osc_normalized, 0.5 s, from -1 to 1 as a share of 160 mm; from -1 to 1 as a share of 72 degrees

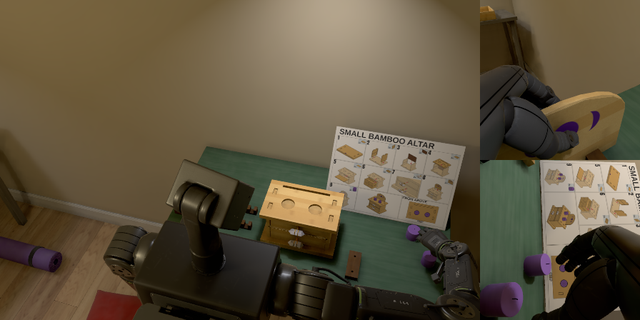R 520 -512 114, 43 -21 -88, 63 76 13, 58, tips 12 4 104, 18 75 105, 3 75 105, -10 75 102, -23 77 91. L 565 298 90, 63 0 -78, -15 -98 -13, 6, tips 13 -27 105, 18 -47 105, 3 -44 106, -10 -43 102, -23 -44 92. Base. Camera -415 -268 1342, 66 25 -70, 30 -95 -6

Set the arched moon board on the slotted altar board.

[0.000, 0.000, 0.000, 0.000, 0.000, 0.000, -0.44, 0.000, 0.000, 0.000, 0.000, 0.000, 0.000, 0.000, 0.000, 0.000, 0.000, 0.000, 0.000, 0.000, 0.000, 0.000, 0.001, -0.004, 0.136, 0.000, 0.000, 0.000, 1.00, 0.007, -0.065, -0.023, -0.005, 0.040, -0.015, 0.000, 0.010, -0.014, -0.001, 0.010, -0.002, 0.000, 0.000, 0.000, 0.000, 0.000, 0.000]
